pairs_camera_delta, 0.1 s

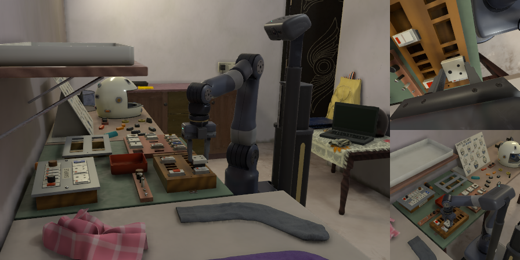R 11 94 1242, -2 97 25, 96 -5 27, 48. Base. Camera 462, 1 -97 -25

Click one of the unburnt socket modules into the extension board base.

position x=+0 y=+7 z=+2 grip=-9 | base forward=+0 left=+0 turn_left=+0.0
